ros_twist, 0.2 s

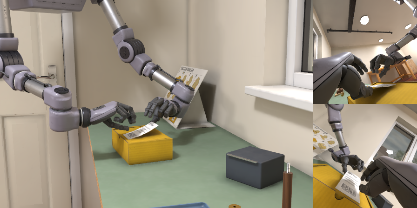R 422 -17 918, 41 66 -63, 33 53 78, 13, tips 15 34 124, 21 59 125, 5 66 125, -11 40 65, -27 38 59. L 436 80 921, 3 -86 -50, -32 47 -82, 42, tips 15 -18 124, 23 -75 126, 5 -75 125, -11 -40 66, -27 -38 60. Base. Camera 1240 -899 1180, -61 78 -16, 79 62 -1

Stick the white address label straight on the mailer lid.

right_twist: {linear: {x: -0.030, y: 0.043, z: -0.033}, angular: {x: 0.20, y: -0.12, z: -0.03}}
right_gripper: {position: 0.010}
right_thumb: {thumb_x: 0.000, thumb_y: -0.008, thumb_z: 0.005}
right_index: {index_x: 0.000, index_y: 0.009, index_z: 0.005}
right_middle: {middle_x: 0.000, middle_y: -0.024, middle_z: 0.004}
right_ring: {ring_x: 0.000, ring_y: 0.000, ring_z: 0.015}
right_little: {little_x: 0.000, little_y: 0.000, little_z: 0.013}
left_twist: {linear: {x: 0.000, y: 0.000, z: 0.000}, angular: {x: 0.00, y: 0.00, z: 0.00}}
left_gripper: {position: 0.042}
left_thumb: {thumb_x: 0.000, thumb_y: 0.000, thumb_z: 0.000}
left_index: {index_x: 0.000, index_y: 0.000, index_z: 0.000}
left_middle: {middle_x: 0.000, middle_y: 0.000, middle_z: 0.000}
left_ring: {ring_x: 0.000, ring_y: 0.000, ring_z: 0.000}
left_little: {little_x: 0.000, little_y: 0.000, little_z: 0.000}
cmd_vel: {linear: {x: 0.000, y: 0.000}, angular: {z: 0.00}}
